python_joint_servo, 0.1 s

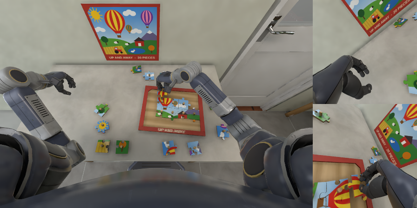R joints 34 40 -70 93 44 -68 -7, 495 -36 64, 0 0 -100, 65 76 0, 5, tips 15 36 124, 23 56 125, 6 57 125, -10 41 61, -22 40 56. L joints 61 29 -23 102 33 -95 -25, 444 426 136, 0 0 -100, -100 0 0, 26, tips 15 -26 124, 24 -68 125, 6 -67 125, -10 -40 66, -21 -40 59. Torso joints 594. Base. Head 0 62. Camera 98 1 636, 47 0 -88, 0 -100 0
right.servo_j([0.601, 0.707, -1.226, 1.616, 0.767, -1.186, -0.130])
right.gripper.move(0.005)
right.move_thumb(0.015, 0.036, 0.124)
right.move_index(0.023, 0.056, 0.125)
right.move_middle(0.006, 0.057, 0.125)
right.move_ring(-0.010, 0.041, 0.061)
right.move_little(-0.022, 0.040, 0.056)
left.servo_j([1.064, 0.509, -0.399, 1.780, 0.573, -1.667, -0.431])
left.gripper.move(0.026)
left.move_thumb(0.015, -0.026, 0.124)
left.move_index(0.024, -0.068, 0.125)
left.move_middle(0.006, -0.067, 0.125)
left.move_ring(-0.010, -0.040, 0.066)
left.move_little(-0.021, -0.040, 0.059)
torso.move(0.594)
base.move(0.000, 0.000, 0.000)
head.move(0.001, 1.082)

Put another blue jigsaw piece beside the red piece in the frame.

right.servo_j([0.612, 0.680, -1.238, 1.585, 0.753, -1.150, -0.162])
right.gripper.move(0.000)
right.move_thumb(0.015, 0.040, 0.124)
right.move_index(0.023, 0.054, 0.125)
right.move_middle(0.006, 0.055, 0.124)
right.move_ring(-0.010, 0.040, 0.061)
right.move_little(-0.021, 0.040, 0.056)
left.move_little(-0.021, -0.040, 0.060)
